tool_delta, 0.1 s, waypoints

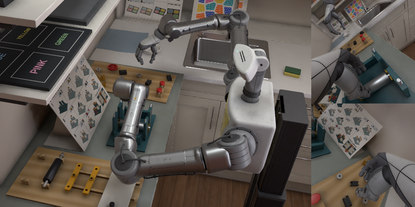R 15 1058 1775, 1 100 -1, -99 1 -17, 31, tips 15 27 134, 25 75 135, 6 75 135, -11 76 132. L -38 1121 1416, 1 100 0, -21 0 -98, 46, tips 13 -20 134, 25 -82 136, 6 -82 135, -11 -83 131. Base. Camera 1235, 4 60 80, 100 -6 0

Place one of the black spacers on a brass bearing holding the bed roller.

R494517517499500480499t500500500i500500500m500500500r500500500 L500502466500500500501t500501499i500500500m500500500r500500500 B500501500
